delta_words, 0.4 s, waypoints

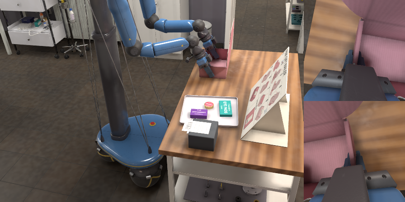R 267 967 1668, 47 87 -14, -28 0 -96, 13. L 331 961 1885, 49 86 -10, -29 5 -96, 14. Base. Camera 990, -4 56 83, 100 8 0

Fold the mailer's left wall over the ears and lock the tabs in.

R right 1 down 6 away 2 tipaway 0 close 9 L right 2 tipnear 2 tipleft 1 close 13 B500500500
